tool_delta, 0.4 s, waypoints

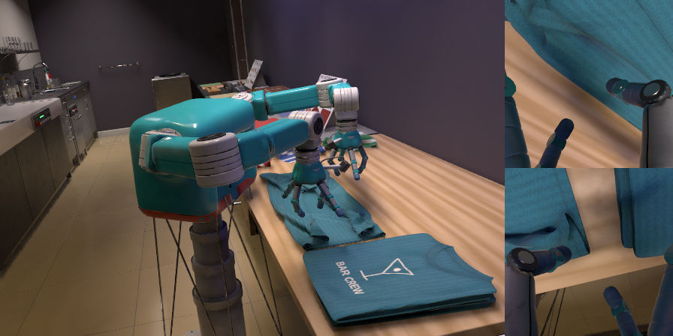R 101 438 1060, 0 100 1, -78 0 -62, 48, tips 0 -31 123, 96 0 109, 0 31 123, -96 0 108. L 242 425 1291, -1 100 1, -100 -1 -6, 49, tips 0 31 123, 95 0 110, 0 -31 123, -95 0 110. Base. Camera 1357, -3 29 96, 99 11 0

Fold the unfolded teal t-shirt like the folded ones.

R450489539504501551501t500500500i500500500m500500501r500500501 L639485543496501487499t500500500i501500499m500500500r498500498 B500500501
